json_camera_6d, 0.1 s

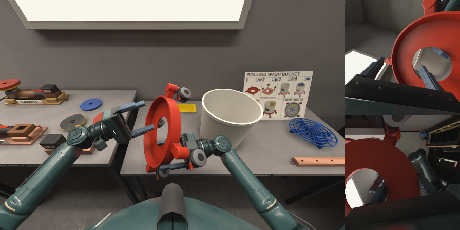R -34 133 432, -98 11 -16, 18 79 -59, 73. L -88 6 435, 94 -32 13, 17 76 63, 95. Base. Head 0 42. Camera 629, 0 -74 -67
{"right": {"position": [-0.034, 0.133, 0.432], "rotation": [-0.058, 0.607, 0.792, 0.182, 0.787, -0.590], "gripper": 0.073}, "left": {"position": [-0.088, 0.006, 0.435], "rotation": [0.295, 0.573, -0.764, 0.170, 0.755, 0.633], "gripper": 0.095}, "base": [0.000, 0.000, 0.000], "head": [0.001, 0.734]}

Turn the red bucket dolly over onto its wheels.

{"right": {"position": [-0.034, 0.132, 0.430], "rotation": [-0.064, 0.588, 0.807, 0.180, 0.802, -0.570], "gripper": 0.063}, "left": {"position": [-0.088, 0.006, 0.434], "rotation": [0.295, 0.574, -0.764, 0.170, 0.755, 0.633], "gripper": 0.095}, "base": [0.000, 0.000, 0.000], "head": [0.001, 0.732]}
